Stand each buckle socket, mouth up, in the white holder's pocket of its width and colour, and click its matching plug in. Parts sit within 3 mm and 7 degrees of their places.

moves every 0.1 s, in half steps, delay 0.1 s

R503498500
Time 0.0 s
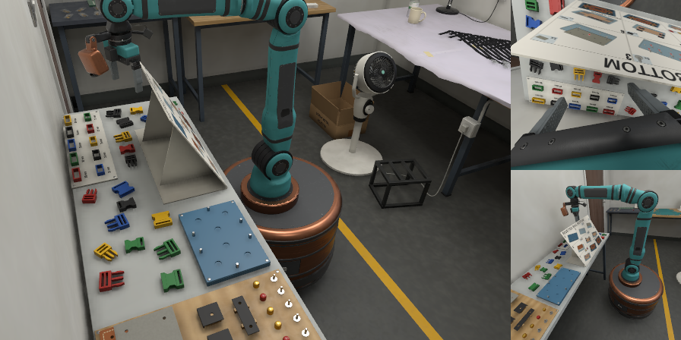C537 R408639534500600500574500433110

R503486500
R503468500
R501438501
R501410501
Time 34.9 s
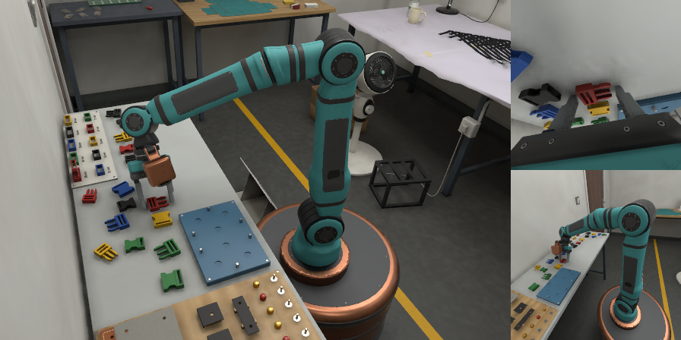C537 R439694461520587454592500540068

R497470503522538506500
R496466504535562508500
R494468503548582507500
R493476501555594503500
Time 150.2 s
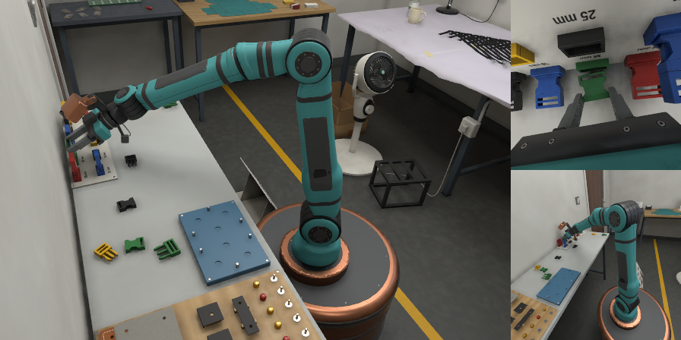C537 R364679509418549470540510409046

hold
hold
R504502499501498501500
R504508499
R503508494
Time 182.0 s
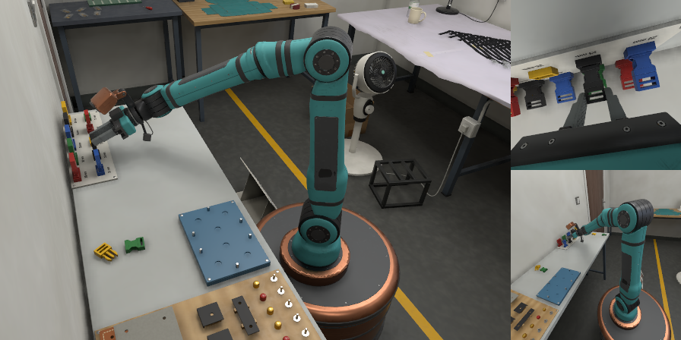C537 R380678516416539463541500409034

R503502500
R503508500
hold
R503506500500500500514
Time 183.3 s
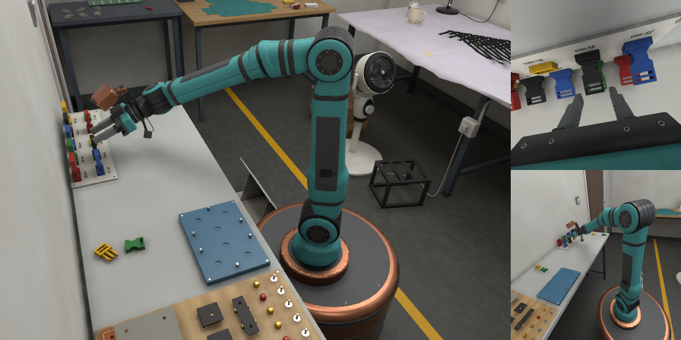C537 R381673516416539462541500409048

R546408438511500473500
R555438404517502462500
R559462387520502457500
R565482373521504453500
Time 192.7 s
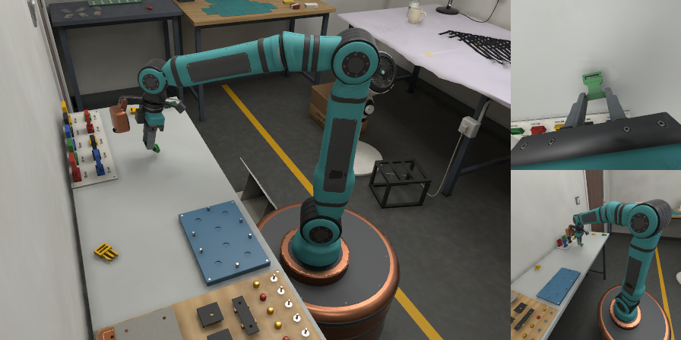C537 R422683518480598497545506411033

R380484646484498548500
R373486639484498548500
R367486633484500548500
R360486626483500546500
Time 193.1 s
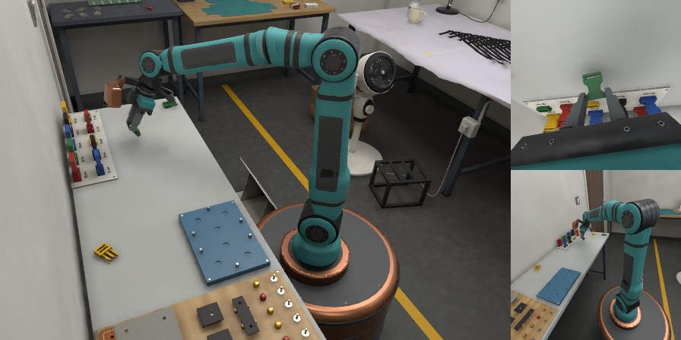C537 R401680543454588486544509411033

R356486619483500543500
R351488610482500542500
R350492600483500541500
R359494586485500536500
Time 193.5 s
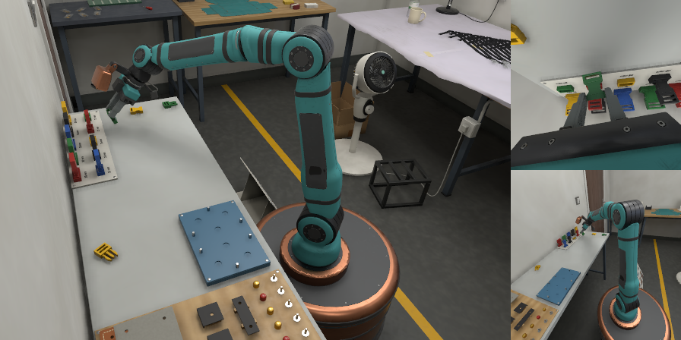C537 R378679561436573478542510410033

R375496571488500531500
R401498552489500524500
R425502535492500518500
R456502520
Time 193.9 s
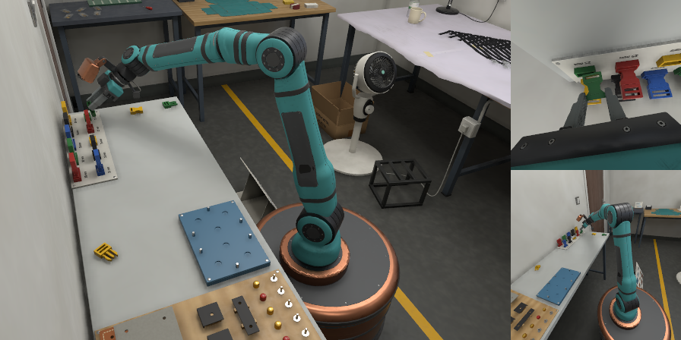C537 R359679572425561473541510409033

R478500509
hold
hold
hold
R500504500
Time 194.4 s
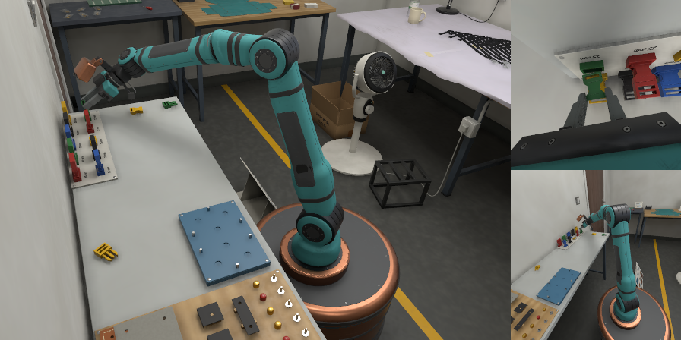C537 R354679574423558472540510409033

R500508500501500501500
R499510496
R497506491
R499506493497500503500
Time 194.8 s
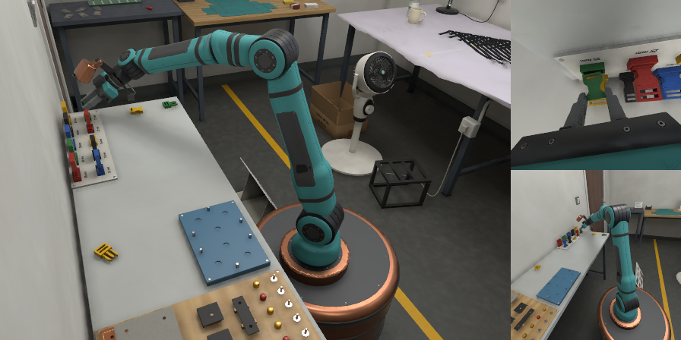C537 R354681574423558473540511409033

R503508500491500505500
R505514506481498512500
R507520510474500516500
R507514510478500515500
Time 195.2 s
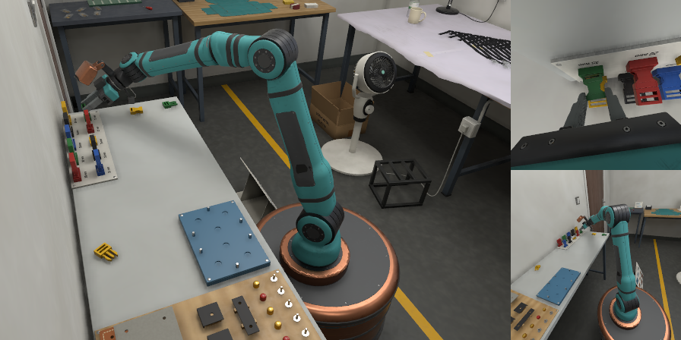C537 R354683573421554469540507409033

R505506506
hold
hold
hold
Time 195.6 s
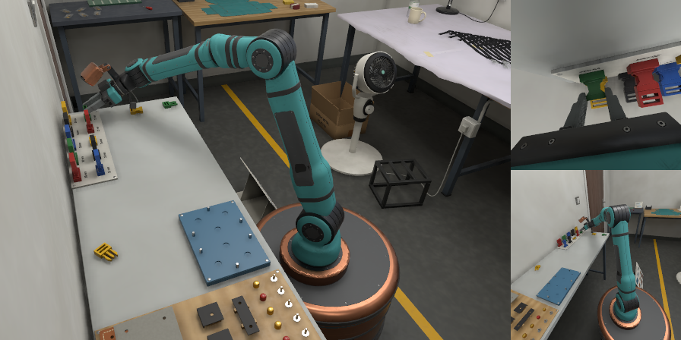C537 R354684574418546465540502408033

hold
R503498500500500500515
hold
R503498500
hold
R511492503503500494500
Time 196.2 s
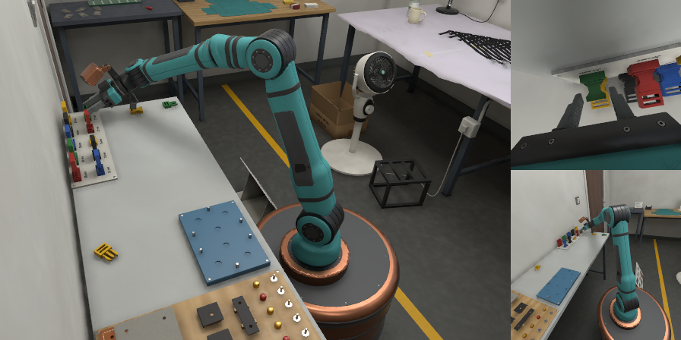C537 R354684574418546465540501408048

R527484511505500487500
R552480523512498475500
R581480534517498459500
R608488544526498443500
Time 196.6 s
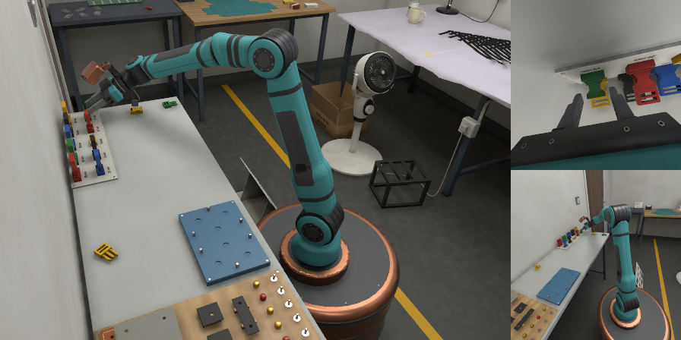C537 R356683575420550466540501408048

R627494553532498429500
R640498564535498420500
R646504568538498415500
R648506570539500413500
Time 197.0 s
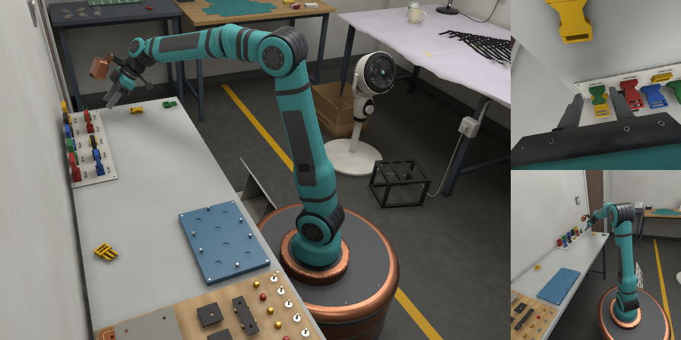C537 R375682583443578475543501410048

R649508568539500413500
R647510565539500413500
R644512565539500416500
R633514559536500422500
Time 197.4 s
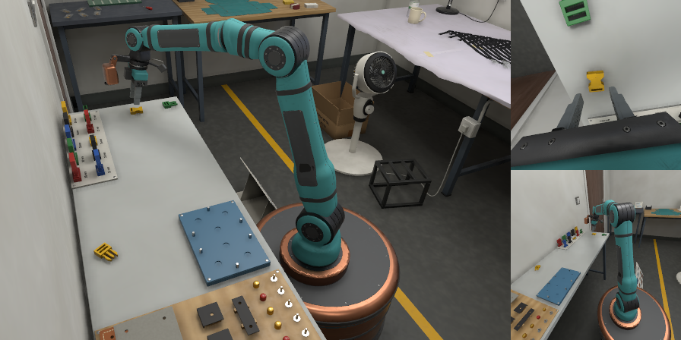C537 R397684594485599493544501410048

R616516550533500430500
R594516541526500443500
R568518529520498457500
R546514520512500469500
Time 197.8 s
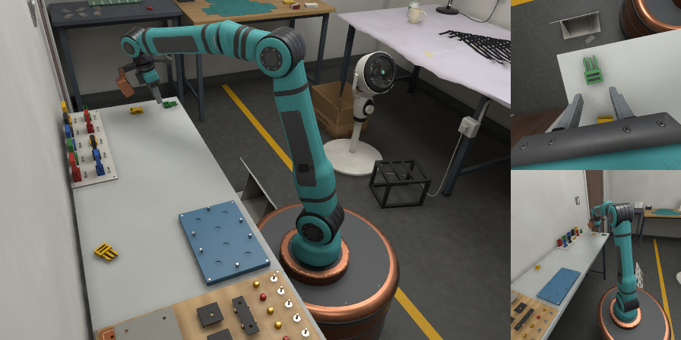C537 R416687602522597512544501410048

hold
R513502505
hold
hold
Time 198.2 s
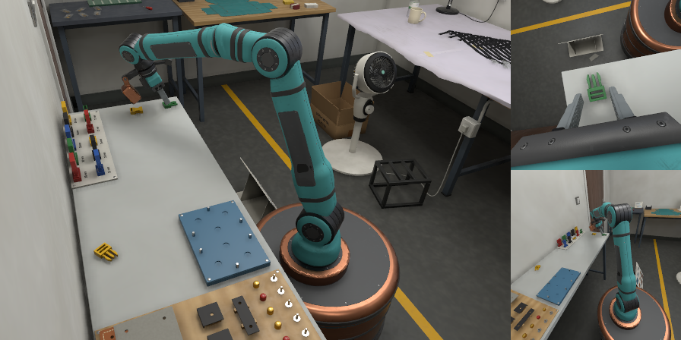C537 R421689605535592517544500410048

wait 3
R504498499
R504500499
hold
hold
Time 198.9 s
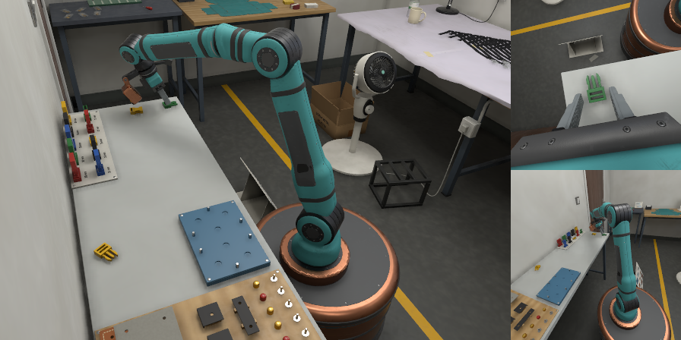C537 R422689605535592517544500410048

hold
R500514500500498500500
R499530499
R499534499
R500524500
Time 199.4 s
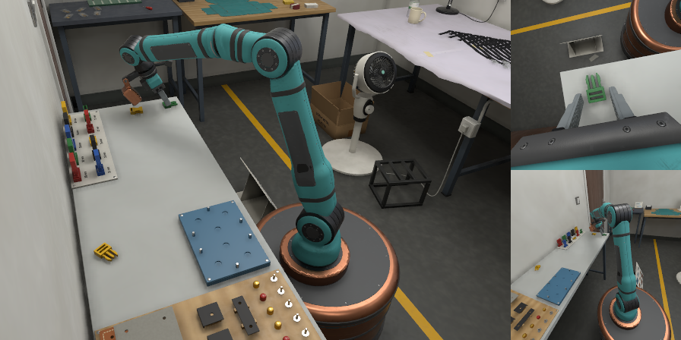C537 R422690605535592517544500410048

hold
R503502500500500500460
R503500500500500500460
R503498500500500500460
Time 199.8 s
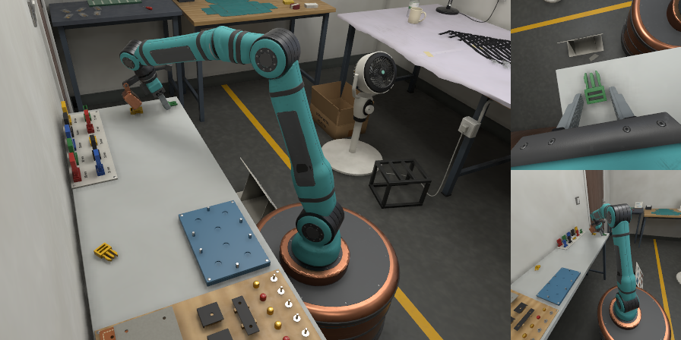C537 R421694605535592517545500411047

R503498500500500500490
R500496500500500503490
R489484494495500510490
R472470488491500520500
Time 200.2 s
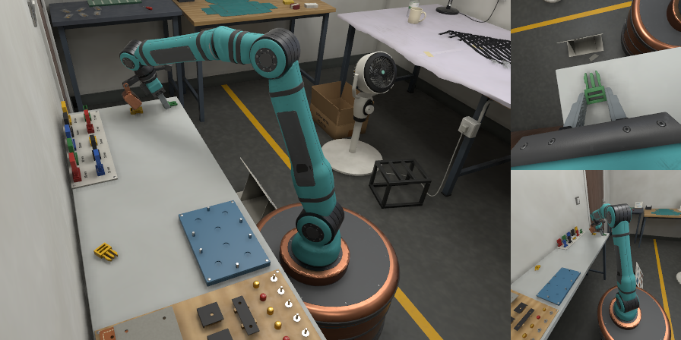C537 R421694605535592517545500411034

R443454474482500536500
R416444461476502553500
R390440450468502568500
R374440442462502579500
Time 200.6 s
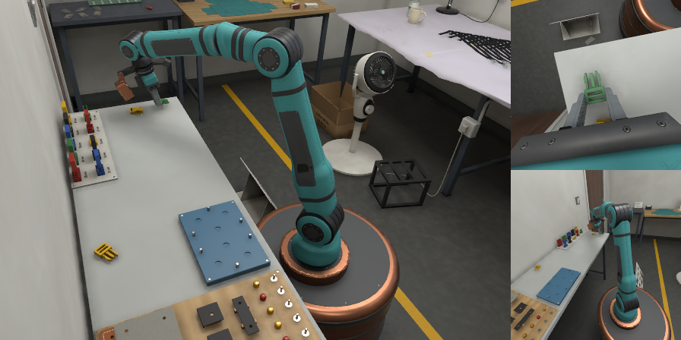C537 R412688600517598508544500410034

R363442439461502587500
R359444438458504589500
R358446436459504591500
R358448436459504591500
